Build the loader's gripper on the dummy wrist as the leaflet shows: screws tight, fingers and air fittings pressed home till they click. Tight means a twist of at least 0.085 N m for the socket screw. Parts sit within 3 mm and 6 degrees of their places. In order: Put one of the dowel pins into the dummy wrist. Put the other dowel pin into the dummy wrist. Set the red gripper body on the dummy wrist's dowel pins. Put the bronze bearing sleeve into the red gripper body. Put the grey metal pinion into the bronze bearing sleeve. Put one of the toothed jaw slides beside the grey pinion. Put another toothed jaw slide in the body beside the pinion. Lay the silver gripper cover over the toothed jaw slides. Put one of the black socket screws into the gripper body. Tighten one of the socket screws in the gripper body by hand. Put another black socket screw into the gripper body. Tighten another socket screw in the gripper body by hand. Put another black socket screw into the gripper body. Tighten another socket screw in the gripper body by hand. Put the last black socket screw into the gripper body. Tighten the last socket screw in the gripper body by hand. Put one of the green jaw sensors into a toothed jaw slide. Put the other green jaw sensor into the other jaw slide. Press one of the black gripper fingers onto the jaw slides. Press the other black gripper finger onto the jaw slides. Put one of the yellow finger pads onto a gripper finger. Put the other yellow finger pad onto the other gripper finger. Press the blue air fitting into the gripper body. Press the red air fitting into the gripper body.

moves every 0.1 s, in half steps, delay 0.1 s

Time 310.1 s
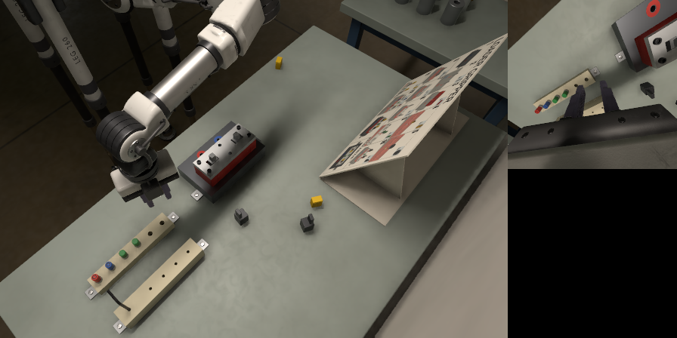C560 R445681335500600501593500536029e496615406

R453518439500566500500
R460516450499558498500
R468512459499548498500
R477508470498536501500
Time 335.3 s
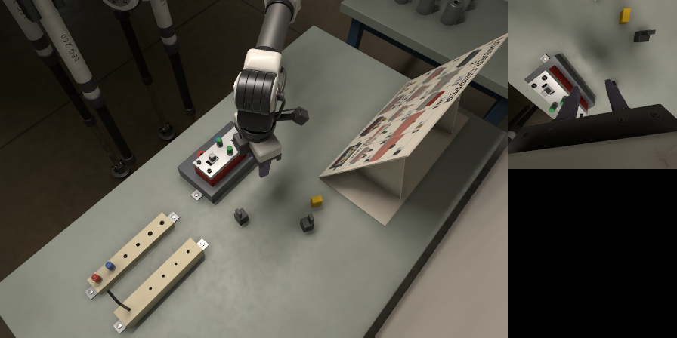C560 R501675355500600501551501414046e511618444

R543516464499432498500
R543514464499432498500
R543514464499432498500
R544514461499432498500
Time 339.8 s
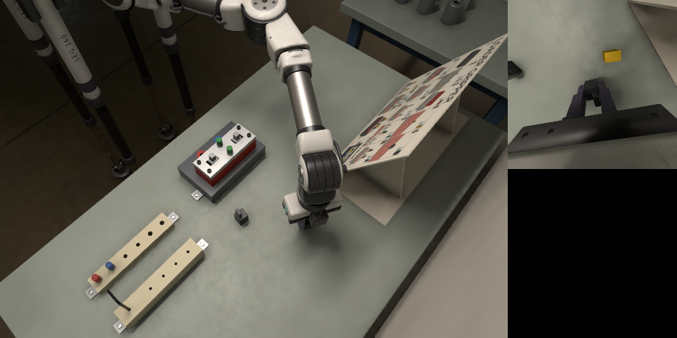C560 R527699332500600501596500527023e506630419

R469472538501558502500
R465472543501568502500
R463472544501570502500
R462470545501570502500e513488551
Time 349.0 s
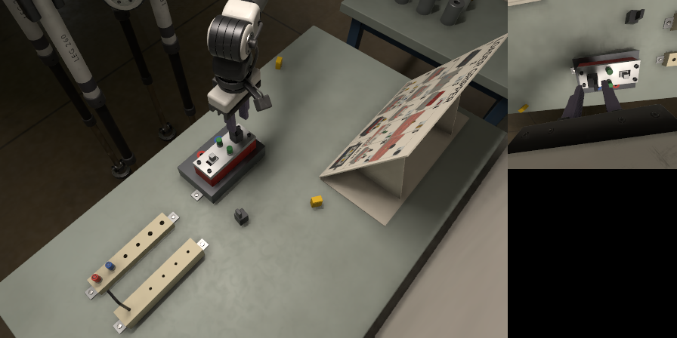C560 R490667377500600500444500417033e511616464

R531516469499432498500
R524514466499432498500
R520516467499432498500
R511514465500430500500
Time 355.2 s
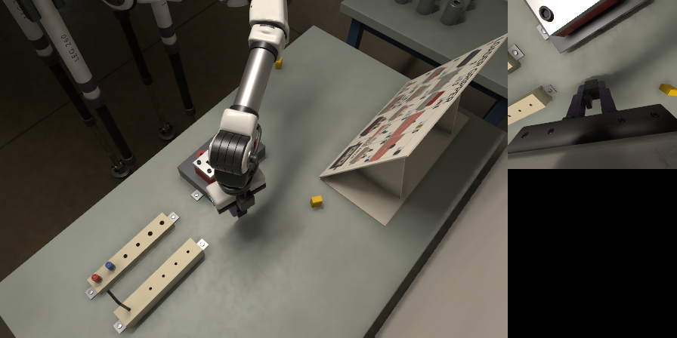C560 R489692338501600500589500545023e506615426

R486478523501568502500
R486478523501568502500
R488478522503568501500
R489478523500570500500
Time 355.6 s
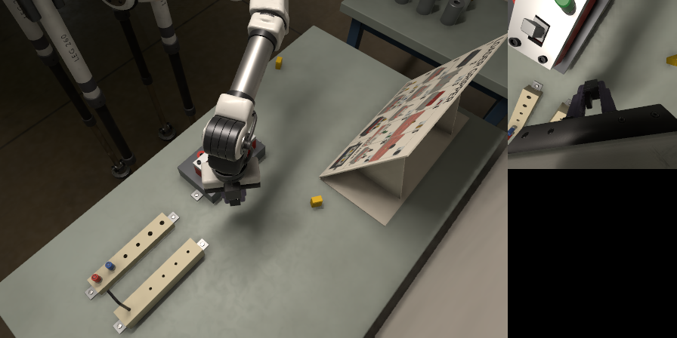C560 R486688342500600500600500506023e507614429

R488478522500570500500
R486478523501568502500
R486478523501568502500
R488478522501570502500
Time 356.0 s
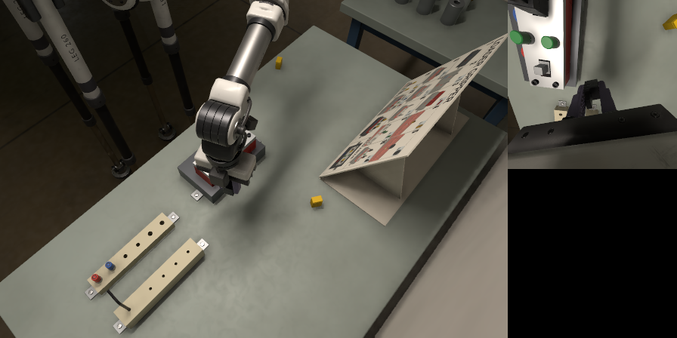C560 R484683347500600500591500459023e508613433

R488478522500570500500
R486478523500570500500
R488478522500568500500
R488478522503568501500e505506516
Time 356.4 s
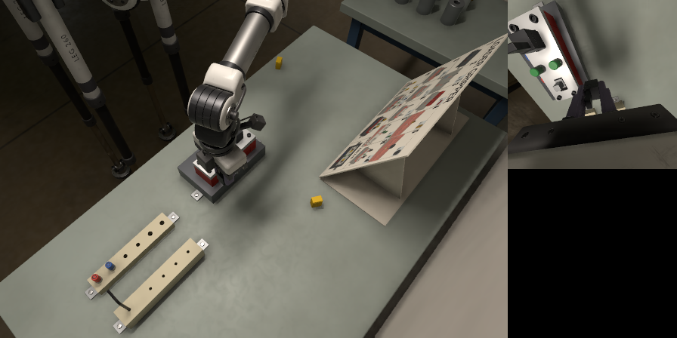C560 R481679352500600500561500421023e509612437

R488478522503568501500
R486480523501570502500
R488478522500570500500
R486478523500570500500
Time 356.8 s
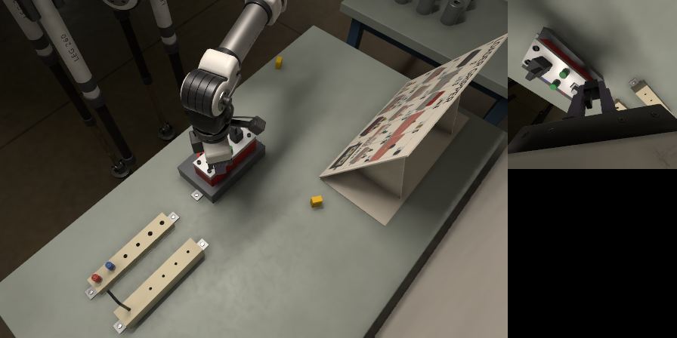C560 R478674357500600500511500401023e510613442

R488478522500568500500
R488478522501568502500
R488478522501566502500
R489482521503560501500
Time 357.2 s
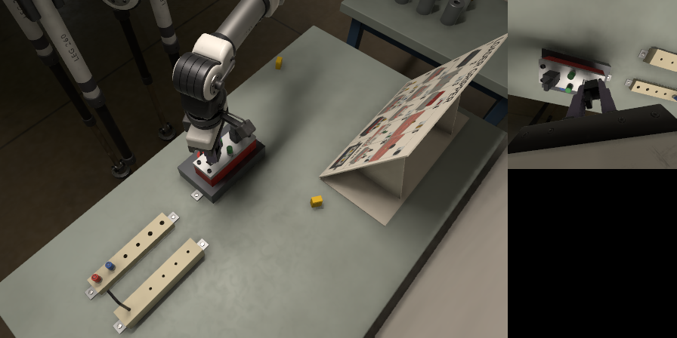C560 R476670361500600500469500405023e510613444

R490486518500552500500
R491500512500540500500
R494516509500528500500
R498526504500516500500
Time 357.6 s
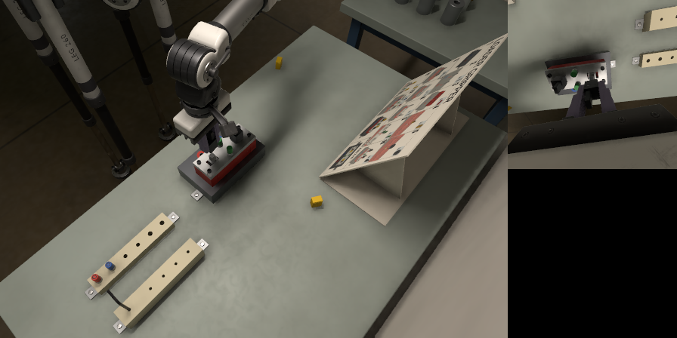C560 R474667364500600500437500422023e511614447

R499526503500506500500
R501518502
R500508500
hold
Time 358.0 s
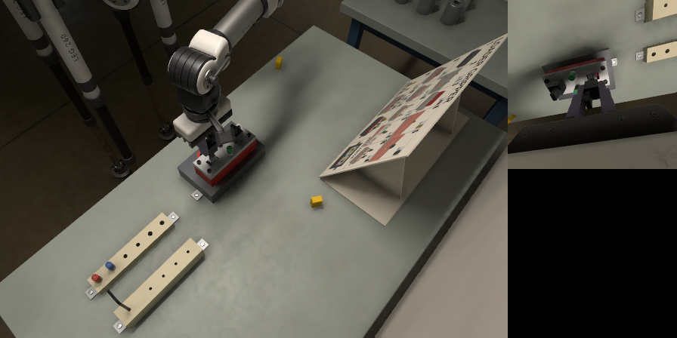C560 R474672365500600500432500427023e511617447

hold
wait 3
R500502500
R500506500
R500510500
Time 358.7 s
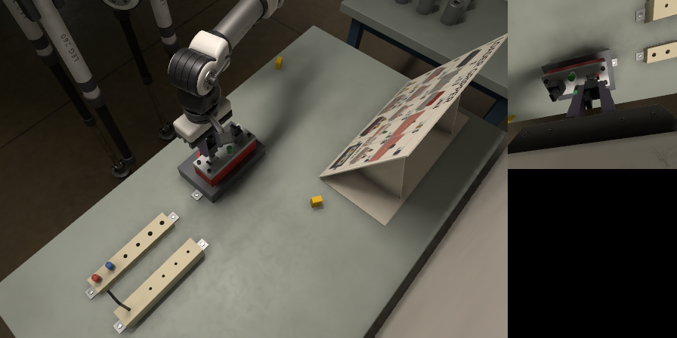C560 R474673365500600500432500427023e511617447

R500512500
R500512500
R500510500
R500510500
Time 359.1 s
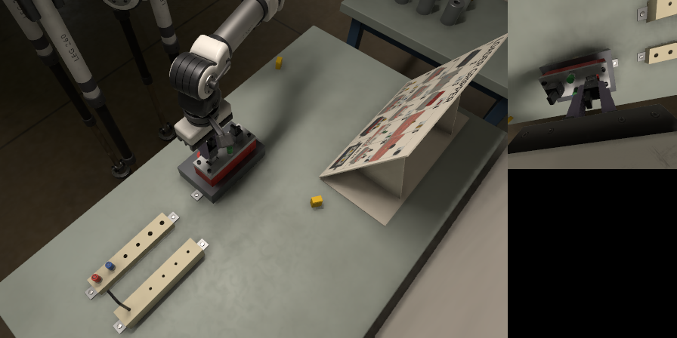C560 R474675365500600500432500427023e512618447

R500512500
R500512500
R500512500
R498512501
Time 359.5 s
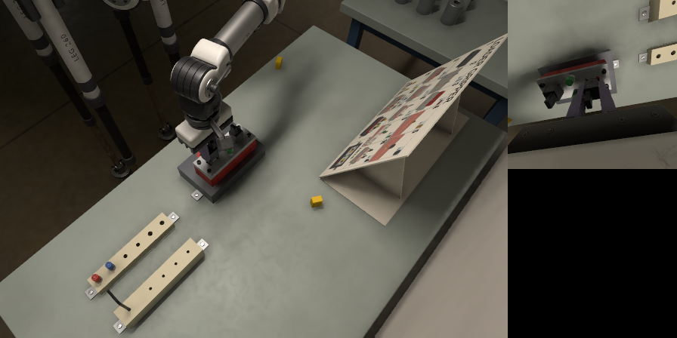C560 R474677365500600500432500427023e512619447

R498514501
R498512501
R498512501
R498510501
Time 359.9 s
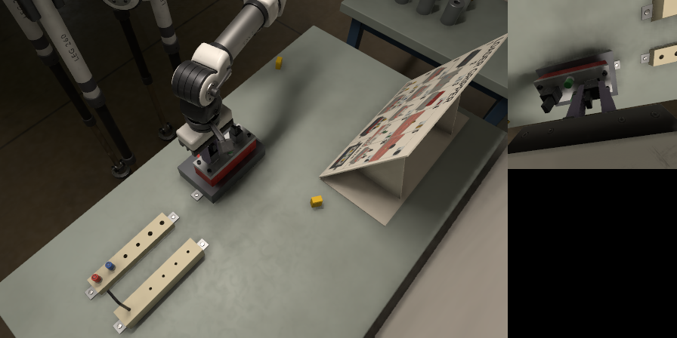C560 R474680365500600500432500427023e512621447

R498510501
R498512501
R498514501
R498518501
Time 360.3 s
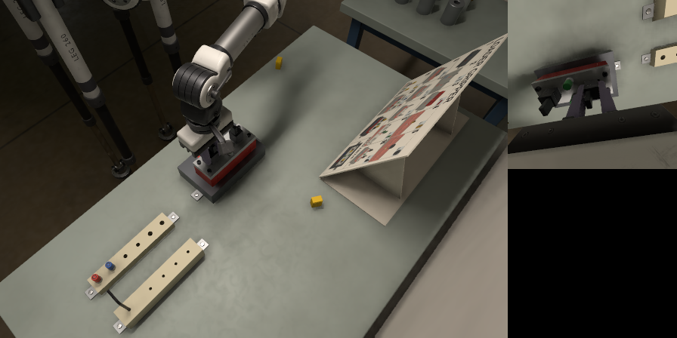C560 R474681365500600500432500427023e512621447

R498522501
R498524501
R502502499500500500500
R500502500
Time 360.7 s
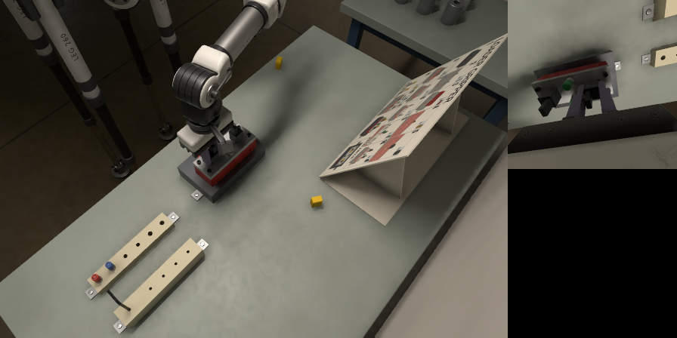C560 R474681365501600499432500427023e512621447

hold
hold
hold
hold
R498500501503502501500
